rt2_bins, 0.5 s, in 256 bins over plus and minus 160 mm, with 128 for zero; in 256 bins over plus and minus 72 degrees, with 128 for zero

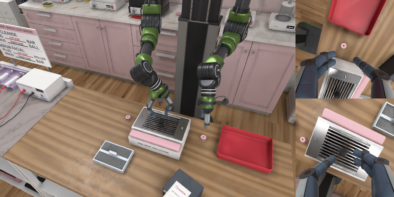R 537 -10 155, 18 10 -98, 51 -86 1, 42, tips 0 -30 145, 12 29 146, -12 29 146. L 499 198 149, -2 6 -100, 96 27 0, 41, tips 0 30 145, 12 -29 146, -12 -29 147. Base. Camera 1162 241 887, -65 -32 -69, -41 91 -5

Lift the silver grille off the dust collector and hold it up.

0 128 129 121 128 128 128 171 128 128 128 128 128 128 128 128 128 128 127 123 128 128 127 170 128 128 128 128 128 128 128 128 128 128 128 128
